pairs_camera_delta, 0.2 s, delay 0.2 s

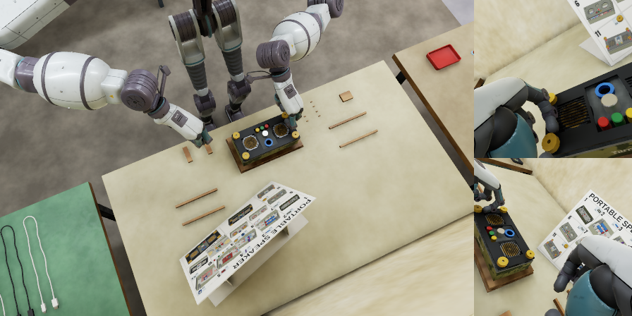R -140 -67 1068, 1 31 95, 85 50 -17, 15, tips 24 34 133, 26 83 135, 9 55 92. L 177 -153 1216, 4 32 95, -63 -73 27, 11, tips 15 -36 133, 36 -79 135, 9 -55 90. Base. Camera 1185, -1 -31 -95

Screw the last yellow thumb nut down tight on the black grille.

R: position x=+0 y=+0 z=+0 grip=-1 thumb thumb_x=+0 thumb_y=+0 thumb_z=+0 index index_x=+1 index_y=+0 index_z=+0 middle middle_x=+0 middle_y=+0 middle_z=+0 | L: position x=+0 y=+0 z=+0 grip=-3 thumb thumb_x=+11 thumb_y=-3 thumb_z=-1 index index_x=-10 index_y=+4 index_z=-1 middle middle_x=+0 middle_y=+0 middle_z=+0 | base forward=+0 left=+0 turn_left=+0.0
